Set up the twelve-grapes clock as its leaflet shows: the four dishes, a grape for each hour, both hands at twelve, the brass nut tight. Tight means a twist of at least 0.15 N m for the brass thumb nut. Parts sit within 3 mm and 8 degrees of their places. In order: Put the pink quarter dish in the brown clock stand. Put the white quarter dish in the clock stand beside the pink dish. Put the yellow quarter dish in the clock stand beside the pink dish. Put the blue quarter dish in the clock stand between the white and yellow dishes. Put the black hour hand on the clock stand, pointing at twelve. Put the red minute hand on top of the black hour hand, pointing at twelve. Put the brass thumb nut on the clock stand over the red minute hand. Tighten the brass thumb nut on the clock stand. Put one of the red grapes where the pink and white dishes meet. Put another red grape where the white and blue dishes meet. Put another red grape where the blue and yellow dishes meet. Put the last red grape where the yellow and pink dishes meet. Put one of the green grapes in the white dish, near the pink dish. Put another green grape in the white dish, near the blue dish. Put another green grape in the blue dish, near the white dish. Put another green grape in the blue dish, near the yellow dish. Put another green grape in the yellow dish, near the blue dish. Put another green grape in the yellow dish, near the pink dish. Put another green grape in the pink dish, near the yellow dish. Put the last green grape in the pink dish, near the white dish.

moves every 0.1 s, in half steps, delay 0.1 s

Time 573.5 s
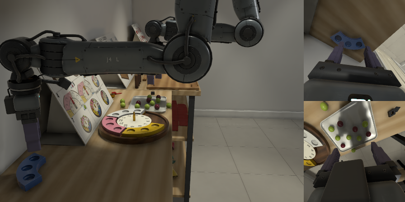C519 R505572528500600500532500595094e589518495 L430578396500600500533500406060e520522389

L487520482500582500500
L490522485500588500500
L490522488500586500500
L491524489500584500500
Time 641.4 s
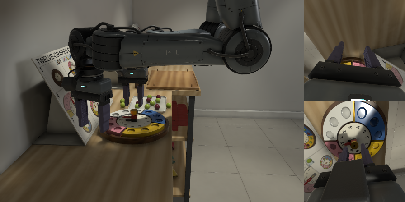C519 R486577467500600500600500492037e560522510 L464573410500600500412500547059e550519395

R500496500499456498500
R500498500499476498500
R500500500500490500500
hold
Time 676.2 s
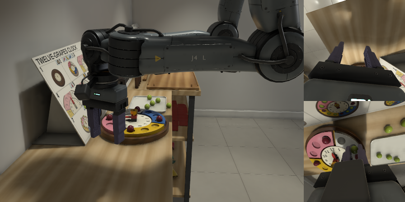C519 R472584487500600500507500600021e562521490 L476572394500600500412500547059e561519379

R485512471
R494510490
hold
hold
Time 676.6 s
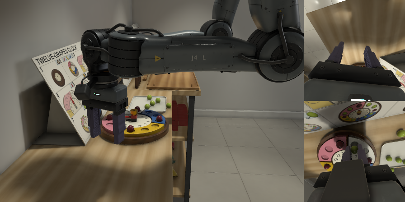C519 R468586479500600500507500600021e557520488 L476572394500600500412500547059e561519379

R500500500
hold
R500506500
R500518500
R501522502
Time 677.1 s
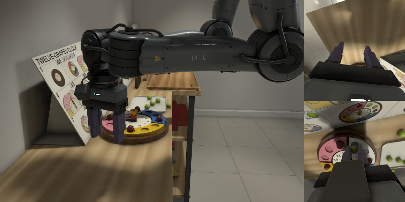C519 R468586479500600500507500600021e557520488 L476572394500600500412500547059e561519379

R501522502
R500516500
hold
hold
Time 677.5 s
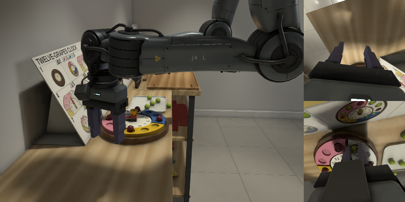C519 R468591479500600500507500600021e557520488 L476572394500600500412500547059e561519379

hold
hold
R500500500500500500513
hold
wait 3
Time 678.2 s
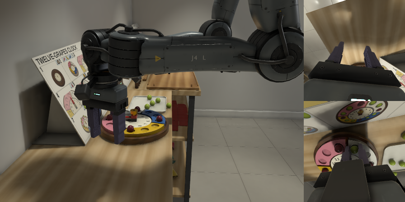C519 R468591479500600500507500600031e556520488 L476572394500600500412500547059e561519379

hold
R503486503
R505462506
R521452524
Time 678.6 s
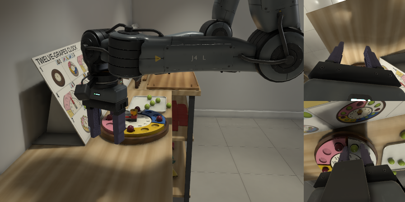C519 R468589480500600500507500600034e557520488 L476572394500600500412500547059e561519379

R546460550
R564476572
R572490581
R573500582
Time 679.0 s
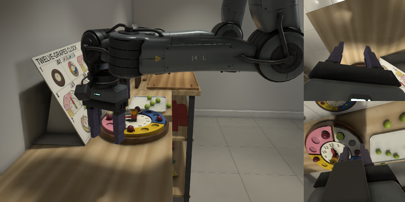C519 R478581492500600500507500600034e567522490 L476572394500600500412500547059e561519380

R573504582
R567512575
R554528559
R533534538
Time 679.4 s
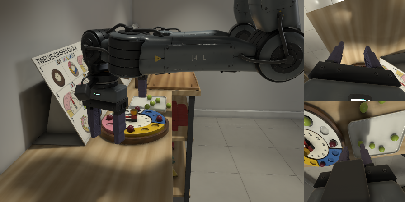C519 R494583509500600500507500600034e581522489 L476572394500600500412500547059e561519380

R514530517
R503518503
R500508500
hold
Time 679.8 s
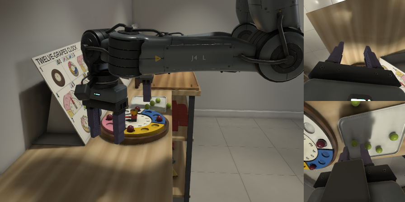C519 R497588512500600500507500600034e584522489 L476572394500600500412500547059e561519379

hold
hold
R499522498
R500542500
R500540500
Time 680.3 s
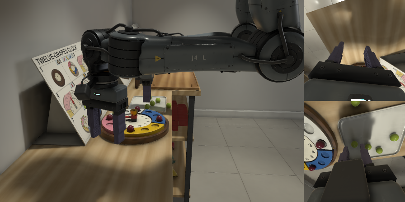C519 R497590512500600500507500600034e583522489 L476572394500600500412500547059e561519379

R500528500
R500516500
hold
hold
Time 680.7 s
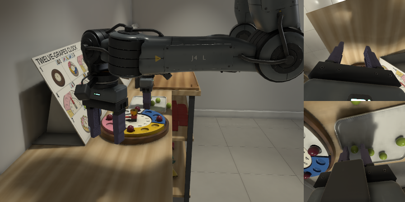C519 R497597512500600500507500600034e582522490 L476572394500600500412500547059e561519379

hold
R500500500500500500485
hold
hold
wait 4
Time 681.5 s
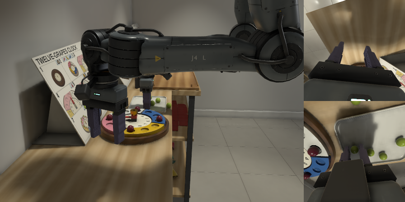C519 R497597512500600500507500600022e582522490 L476572394500600500412500547059e561519379

hold
R500490500
R500472500
R491450489
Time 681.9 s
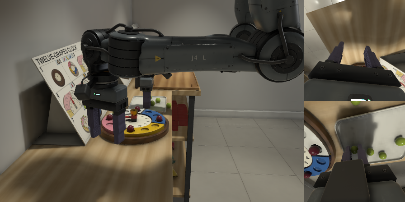C519 R497595512500600500507500600021e582522490 L476572394500600500412500547059e561519379

R478428471
R456432446
R435462421
R426490411
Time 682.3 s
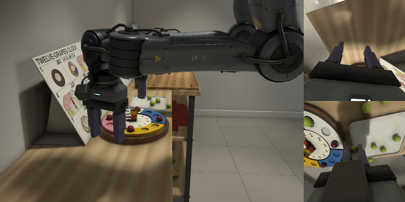C519 R490582503500600500507500600021e581522490 L476573394500600500412500547059e561519379

R430508415
R449518438
R475524468
R492520488
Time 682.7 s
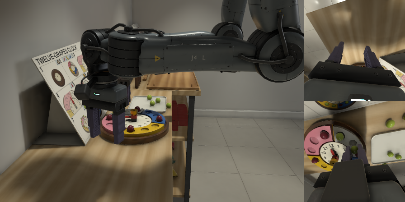C519 R477584488500600500507500600021e568522491 L475572394500600500412500547059e561519379

hold
R500502500
hold
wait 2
R500510500
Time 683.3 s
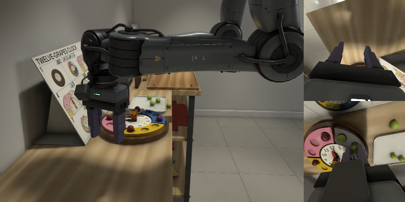C519 R476586487500600500507500600021e566522490 L476572394500600500412500547059e561519379

R500522500
R500524500
R501518502
R500510500
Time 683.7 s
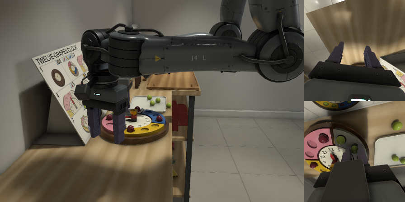C519 R476590487500600500507500600021e566522490 L476572394500600500412500547059e561519379

R500504500
hold
hold
R500500500500500500513
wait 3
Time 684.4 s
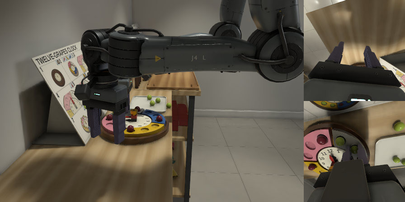C519 R476591487500600500507500600021e566521490 L476572394500600500412500547059e561519379

hold
hold
R500486506
R499462511
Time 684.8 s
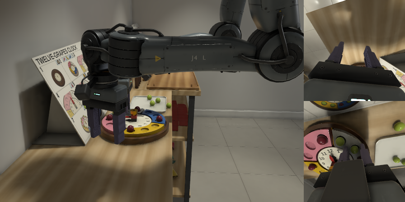C519 R476591487500600500507500600034e566521490 L476572394500600500412500547059e561519379

R493454535
R488464571
R483478599
R480492609
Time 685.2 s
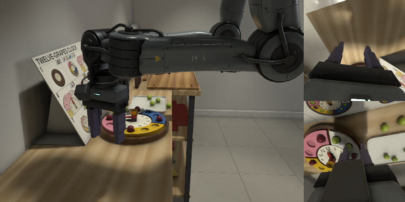C519 R475583495500600500507500600034e565521491 L476572394500600500412500547059e561519379

R483510597
R486526578
R492534552
R497530524
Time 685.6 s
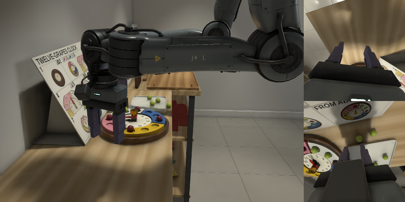C519 R471585516500600500506500600034e559520495 L476572394500600500412500547059e561519379

R500520506
hold
hold
hold
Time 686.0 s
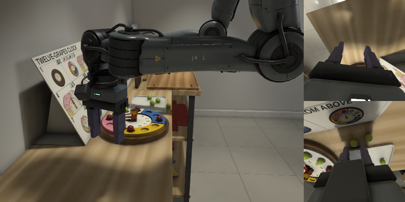C519 R471589520500600500507500600034e557520497 L476572394500600500412500547059e561519379

R499522498
R496542498
R497540500
R497528500
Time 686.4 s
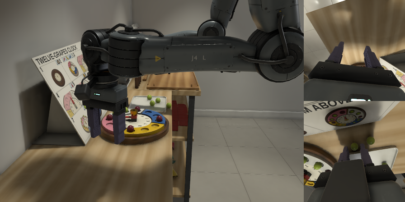C519 R470595519500600500507500600034e556519497 L476572394500600500412500547059e561519379

R500514500
hold
hold
hold
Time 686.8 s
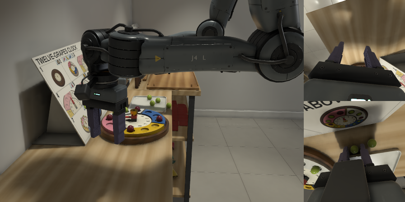C519 R470598519500600500507500600034e555519498 L476572394500600500412500547059e561519379

R500500500500500500485
hold
hold
hold
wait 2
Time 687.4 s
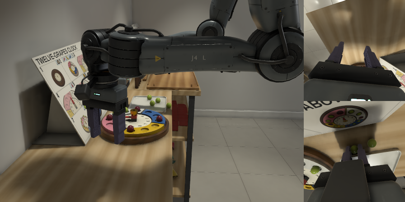C519 R470598519500600500507500600021e555519498 L476572394500600500412500547059e561519379

R499496498
R499480498
R503460497
R515436484
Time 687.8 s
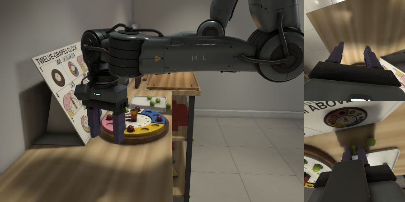C519 R470595519500600500507500600021e555519498 L476572394500600500412500547059e561519379

R530422464
R552444437
R570474416
R581494407
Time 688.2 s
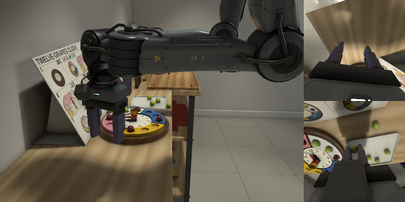C519 R479581509499600500507500600021e565521493 L475572394500600500412500547059e561519379

R580502405
R572510415
R561516427
R537522455
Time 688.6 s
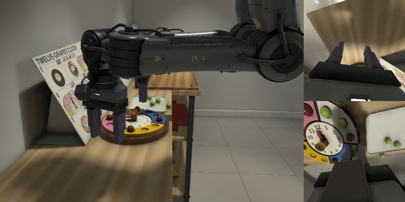C519 R495582490500600500507500600021e584522491 L476572394500600500412500547059e561519380

R514524483
R502514499
R500504500
hold
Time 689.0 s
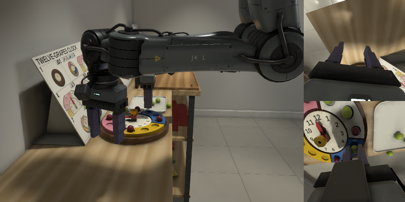C519 R498586486500600500507500600021e588522491 L475572394500600500412500547059e561519379

hold
R500512500
R502522499
R500524500
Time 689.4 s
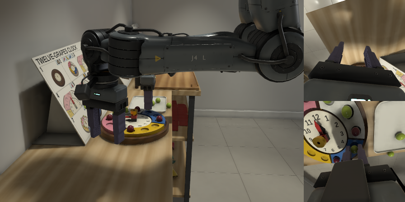C519 R499588485500600500507500600021e588522491 L476572394500600500412500547059e561519379

R500520500
hold
R500502500
hold
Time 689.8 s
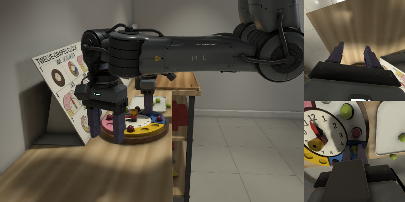C519 R499591485500600500507500600021e588522491 L476572394500600500412500547059e561519379

hold
R500500500500500500514
hold
hold
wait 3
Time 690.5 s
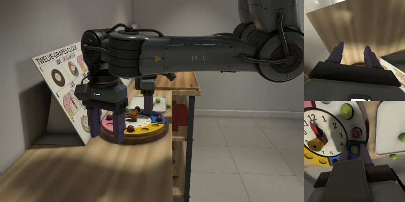C519 R499591485500600500507500600035e588522491 L476572394500600500412500547059e561519379

R501488507
R502464517
R504458544500496500500
R508472583500490500500
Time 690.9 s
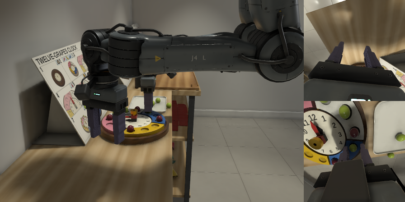C519 R499587487500600500507500600035e589521491 L476572394500600500412500547059e561519379

R510488607500484500500
R510496613500482500500
R509504606500484500500
R507512591502486499500
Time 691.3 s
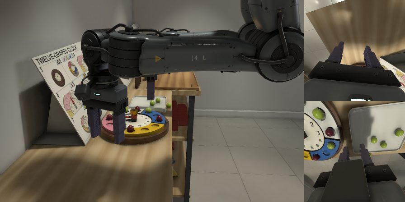C519 R501584508500600499496501600035e588521487 L476572394500600500412500547059e561519379

R506520566
R503522534501496502500
R501518510
R500508500
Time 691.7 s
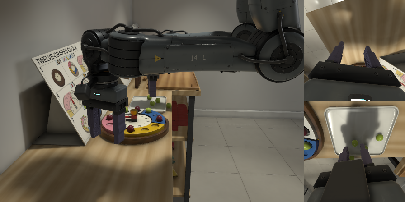C519 R502587523500600500489500599035e584522487 L476572394500600500412500547059e561519379

R500502500
hold
hold
R500522500
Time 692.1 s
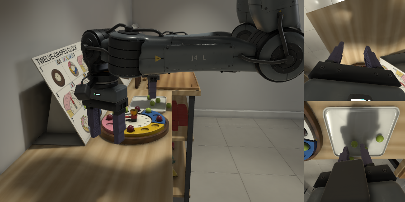C519 R502588523499600500489500599035e584522488 L476572394500600500412500547059e561519379

R500542500
R500540500
R500528500
R500514500
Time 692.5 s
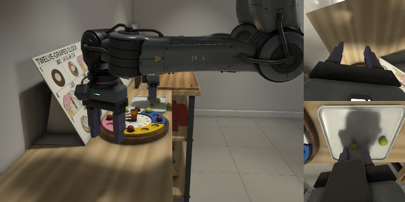C519 R502595523500600500489500599035e584522489 L476572394500600500412500547059e561519379

hold
hold
R500500500502500499485
hold
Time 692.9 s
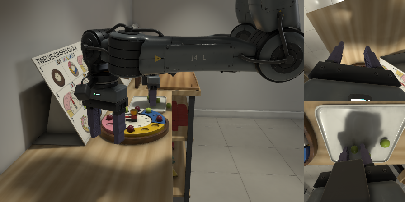C519 R502597523500600500489500599035e584522490 L476572394500600500412500547059e561519379

hold
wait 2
R500500500500500500497
hold
R500500500500500500496
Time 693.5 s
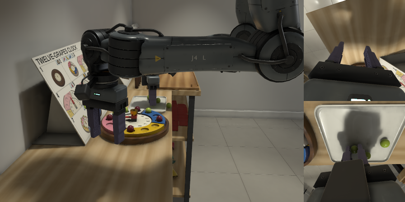C519 R502597523500600501489499599021e584522491 L476572394500600500412500547059e561519379

R500496500500500500508
R500480500
R500460494
R501436473
R506426445
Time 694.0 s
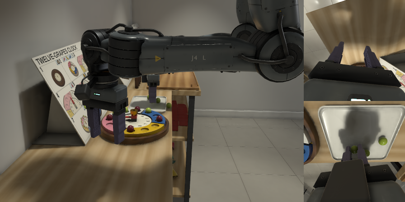C519 R502592522500600501489499599021e585522489 L476572394500600500412500547059e561519379

R508450411
R510480386
R512496376
R512500376497500500500
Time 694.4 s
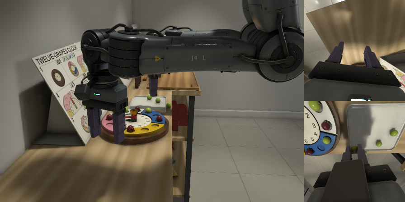C519 R503581505500600501489499599021e592521488 L476572394500600500412500547059e561519379

R510508386
R507516401
R504522441
R502524475
